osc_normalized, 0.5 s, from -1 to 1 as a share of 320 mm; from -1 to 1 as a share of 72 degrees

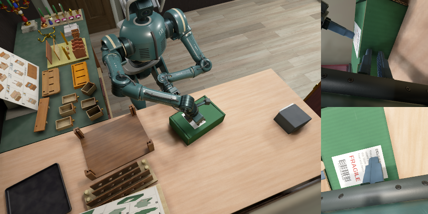R 594 -34 94, 10 37 -92, 99 -2 10, 0. L 460 -36 50, 95 1 -32, -32 0 -95, 14. Base. Camera 939 -449 968, -50 28 -82, 55 83 -5

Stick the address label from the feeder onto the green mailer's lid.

[-0.172, -0.005, -0.002, -0.003, 0.080, 0.032, 1.00, 0.001, -0.002, -0.002, -0.001, -0.004, -0.001, 0.75, 0.000, 0.000, 0.000]
